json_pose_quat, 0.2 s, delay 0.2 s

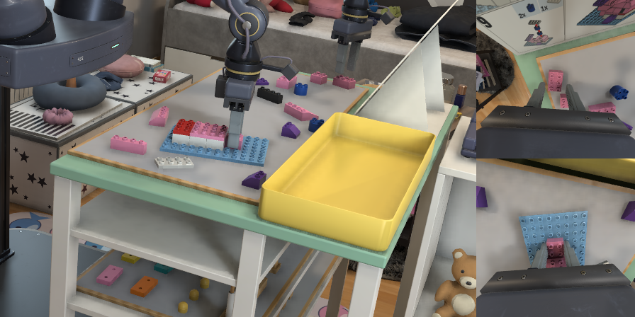R 545 -140 32, 0 0 -100, 26 -96 0, 31. L 607 454 58, 0 0 -100, -33 -94 0, 42. Base. Camera 1007 -1461 545, -30 88 -37, 92 36 12
{"right": {"position": [0.545, -0.140, 0.032], "rotation": [0.002, 0.991, 0.133, 0.001], "gripper": 0.031}, "left": {"position": [0.607, 0.454, 0.058], "rotation": [0.001, -0.986, 0.167, 0.001], "gripper": 0.042}, "base": [0.000, 0.000, 0.000]}

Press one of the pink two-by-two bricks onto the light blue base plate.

{"right": {"position": [0.546, -0.140, 0.031], "gripper": 0.000}, "left": {"position": [0.610, 0.455, 0.042]}}
